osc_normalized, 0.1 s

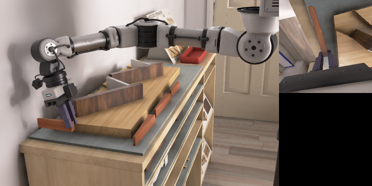R 745 283 65, -26 -1 -97, 3 -100 0, 16. Base. Camera 227 1092 477, 33 -89 -33, -94 -33 -3

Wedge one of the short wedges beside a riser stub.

[-0.004, -0.043, 0.123, 0.000, 0.000, 0.000, 1.00, 0.000, 0.000, 0.000]
